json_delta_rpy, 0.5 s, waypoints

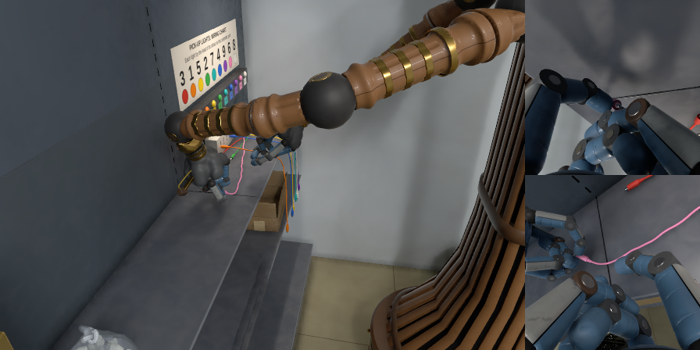R 719 115 1091, 73 28 -63, -58 -22 -78, 0, tips 0 27 138, 18 -1 177, 0 -23 90, -21 -1 180. L 800 229 1023, -18 -38 -91, 86 39 -33, 0, tips 0 -29 137, 13 0 157, 0 22 89, -14 0 158. Base. Camera 399 1190 1641, 24 -84 -48, -97 -24 -5

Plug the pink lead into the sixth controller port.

{"right": {"position": {"x": 12.2, "y": 77.3, "z": -53.7}, "rotation": {"roll": 1.4, "pitch": -3.0, "yaw": 10.4}, "thumb": {"thumb_x": 0.0, "thumb_y": 1.2, "thumb_z": -2.0}, "index": {"index_x": -0.1, "index_y": 0.1, "index_z": 0.0}, "middle": {"middle_x": 0.0, "middle_y": -0.4, "middle_z": 2.1}, "ring": {"ring_x": -0.6, "ring_y": 0.9, "ring_z": 0.3}}, "left": {"position": {"x": -2.0, "y": 7.8, "z": -0.4}, "rotation": {"roll": -0.1, "pitch": 0.1, "yaw": -4.0}, "thumb": {"thumb_x": 0.0, "thumb_y": -3.5, "thumb_z": -6.5}, "index": {"index_x": -3.4, "index_y": 0.8, "index_z": -2.7}, "middle": {"middle_x": 0.0, "middle_y": 0.2, "middle_z": 3.6}, "ring": {"ring_x": 3.5, "ring_y": -0.2, "ring_z": -2.5}}, "base": {"forward": 0.1, "left": 0.0, "turn_left": 0.0}}
